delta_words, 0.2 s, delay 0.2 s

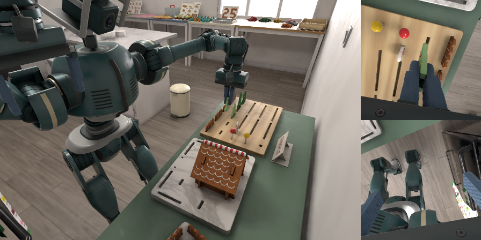R -259 180 363, 0 100 0, -64 0 -77, 110. L 184 389 717, 0 100 0, -85 0 52, 7. Base. Camera 573, -1 55 83, 100 1 0

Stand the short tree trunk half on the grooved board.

R right 0 L left 34 up 20 near 92 ccw 1 close 7
